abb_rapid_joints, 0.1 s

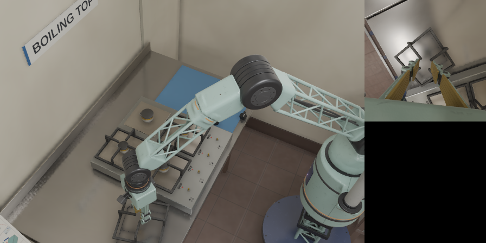R joints -42 50 86 0 44 -19, 688 592 930, 0 0 -100, 87 -49 0, 42. Torso joints 160. Camera 269 1171 2376, 26 -57 -78, -89 -45 3
MoveAbsJ [-41.9,49.7,86.0,0.1,44.4,-18.7], vmax, fine, tool0;
g_MoveTo 42.1;
Set_torso [160.4];

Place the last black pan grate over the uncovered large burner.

MoveAbsJ [-41.3,46.0,84.9,0.1,49.2,-19.1], vmax, fine, tool0;
g_MoveTo 29.4;
